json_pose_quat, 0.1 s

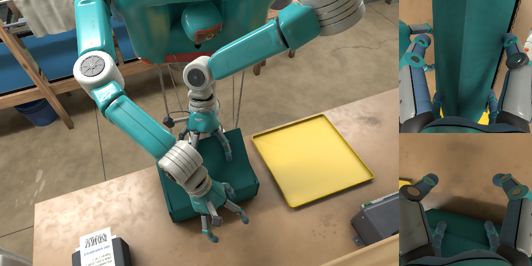R 601 47 82, 22 40 -89, -36 -82 -45, 104, tips 0 -59 123, 58 0 123, 0 59 123, -59 0 123. L 445 4 135, 42 -4 -90, -37 -92 -14, 126, tips 0 71 123, 70 0 123, 0 -71 123, -64 0 125. Base. Camera 838 28 753, -59 -4 -80, 2 100 -7
{"right": {"position": [0.601, 0.047, 0.082], "rotation": [0.223, -0.951, 0.203, -0.067], "gripper": 0.104, "thumb": [0.000, -0.059, 0.123], "index": [0.058, 0.000, 0.123], "middle": [0.000, 0.059, 0.123], "ring": [-0.059, 0.000, 0.123]}, "left": {"position": [0.445, 0.004, 0.135], "rotation": [0.026, -0.955, 0.201, -0.217], "gripper": 0.126, "thumb": [0.000, 0.071, 0.123], "index": [0.070, 0.000, 0.123], "middle": [0.000, -0.071, 0.123], "ring": [-0.064, 0.000, 0.125]}, "base": [0.000, 0.000, 0.000]}

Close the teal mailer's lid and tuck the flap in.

{"right": {"position": [0.600, 0.048, 0.081], "rotation": [0.222, -0.951, 0.202, -0.067], "gripper": 0.105, "index": [0.059, 0.000, 0.123], "middle": [0.000, 0.060, 0.123], "ring": [-0.064, 0.000, 0.122]}, "left": {"position": [0.450, 0.005, 0.132], "rotation": [0.034, -0.967, 0.203, -0.150], "gripper": 0.114, "thumb": [0.000, 0.070, 0.123], "middle": [0.000, -0.069, 0.124], "ring": [-0.060, 0.000, 0.126]}}
